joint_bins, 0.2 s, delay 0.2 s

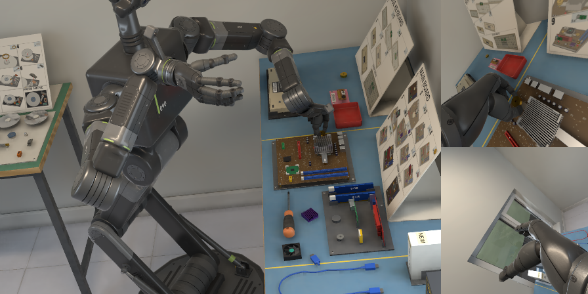R joints 94 61 -43 129 -140 90 -33, 457 -268 651, 87 49 1, 49 -87 -5, 96, tips 15 -12 123, 21 106 124, 4 106 125, -13 107 122, -28 104 102. L joints 56 51 -81 107 39 -106 138, 404 330 46, 1 -1 -100, -14 -99 1, 12, tips 15 -28 125, 15 -66 126, 7 -44 74, -10 -40 66, -21 -39 60. Torso joints 353. Base. Camera 1125 -1438 1435, -43 68 -59, 89 43 -16

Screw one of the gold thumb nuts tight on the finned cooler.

128 128 128 128 128 128 128 255 128 128 128 128 128 128 128 128 128 128 128 128 128 128 128 129 148 117 147 104 167 80 0 129 122 126 129 134 126 128 128 127 128 128 127 128 128 126 128 128 128 128
